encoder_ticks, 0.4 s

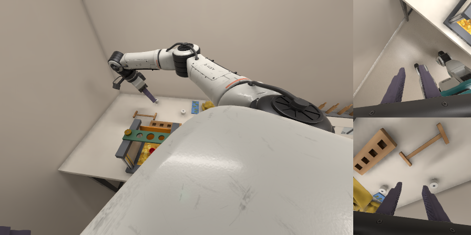R joints 90 39 -101 55 -104 97 -55, 555 -466 133, -15 -40 -90, 94 -34 -1, 51. L joints 111 36 -89 121 111 -93 -114, 339 109 268, 0 0 -100, -34 -94 0, 35. Torso joints 388. Base. Head -57 46. Camera 114 -67 558, 38 -58 -72, -84 -55 0
3075,2492,901,2673,862,3149,1427,51,3309,2454,1035,3420,3311,994,748,35,388,0,0,2048,1400,2572

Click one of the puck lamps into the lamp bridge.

3064,2547,828,2721,775,2969,1196,51,3308,2454,1035,3420,3311,994,748,35,388,0,0,2048,1401,2572
